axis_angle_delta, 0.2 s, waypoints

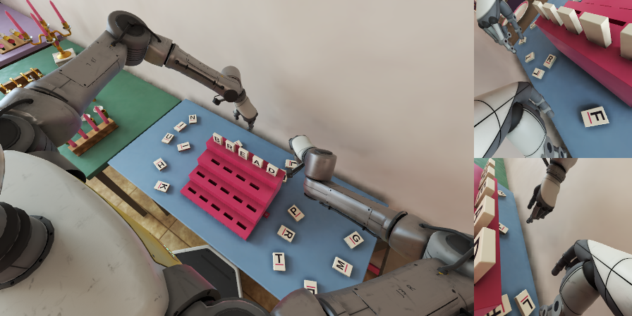R 661 -110 158, 27 3 -96, 65 73 21, 36, tips 13 15 134, 16 87 136, 7 47 80, -11 43 71. L 705 169 132, 20 30 -93, 2 95 31, 35, tips 13 -15 134, 16 -86 136, 7 -47 80, -11 -43 71. Base. Camera 153 -206 852, 44 33 -83, 58 -81 -2

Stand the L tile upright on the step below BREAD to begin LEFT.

right position: 2.3 -0.1 -3.1; rotation: 0.20 0.61 -0.77 10.9; gripper: 3.6; thumb: 0.0 0.0 0.0; index: 0.0 0.0 0.0; middle: 0.0 0.0 0.0; ring: 0.0 0.0 0.0
left position: -0.7 -0.2 -2.5; rotation: -0.65 -0.13 -0.74 10.0; gripper: 3.5; thumb: 0.0 0.0 0.0; middle: 0.0 0.0 -0.1; ring: 0.0 0.0 -0.1
base: 0.0 0.0 0.0
